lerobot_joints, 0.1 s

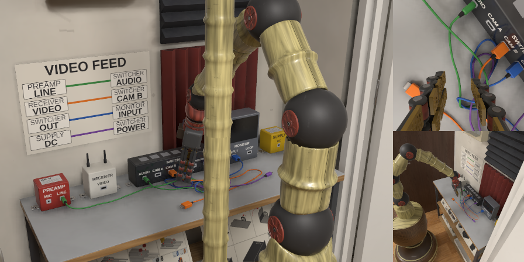R joints -13 -3 36 100 8 31 -66, 570 146 866, 26 13 -96, 93 -31 21, 37. Torso joints 64. Camera -719 362 1498, 92 -18 -36, -19 -98 0
{"j1.pos": -13.1, "j2.pos": -3.0, "j3.pos": 35.8, "j4.pos": 99.9, "j5.pos": 7.8, "j6.pos": 30.5, "j7.pos": -66.2, "grip.pos": 28, "t1.pos": 63.7}

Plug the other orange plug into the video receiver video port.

{"j1.pos": -11.6, "j2.pos": -0.7, "j3.pos": 34.6, "j4.pos": 97.5, "j5.pos": 11.0, "j6.pos": 40.4, "j7.pos": -84.5, "grip.pos": 28, "t1.pos": 63.7}
